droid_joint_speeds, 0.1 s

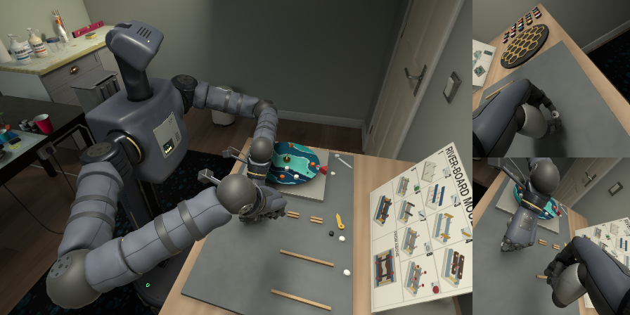R joints 94 61 -77 103 112 -73 -27, 506 -212 186, 0 0 -100, 34 94 0, 0, tips 21 44 80, 17 48 124, 6 44 75, -10 40 66, -23 39 60. L joints 74 16 -78 101 83 -63 -2, 426 -110 46, -10 -1 -99, -9 100 0, 4, tips 16 -34 124, 16 -60 125, 7 -44 63, -10 -42 57, -22 -42 52. Torso joints 637. Base. Camera 609 -623 742, -28 72 -64, 95 32 -5

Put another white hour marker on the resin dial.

[0.00, 0.00, 0.00, 0.00, 0.00, 0.00, -0.01, 1.00, 0.000, 0.000, 0.000, 0.000, 0.000, 0.000, 0.000, 0.000, 0.000, 0.000, 0.000, 0.000, 0.000, 0.000, 0.000, 0.14, -0.02, -0.19, 0.40, -0.75, -0.04, 0.43, 1.00, 0.000, 0.000, 0.000, 0.000, 0.000, 0.000, 0.000, 0.000, 0.000, 0.000, 0.000, 0.000, 0.000, 0.000, 0.000, 0.000, 0.000, 0.000, 0.00]
